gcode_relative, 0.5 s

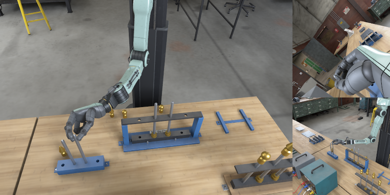R 756 -164 235, 99 4 -10, 4 -100 0, 7, tips 20 43 148, 31 69 149, 8 70 149, -13 50 69. Camera 1143 149 881, -69 -9 -72, -13 99 1

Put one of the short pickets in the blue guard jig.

G91 G1 X-15.1 Y37.4 Z62.9 A0.4 B-0.2 C-0.6 S0.0
M100 (ring) -1.1 1.6 -1.4
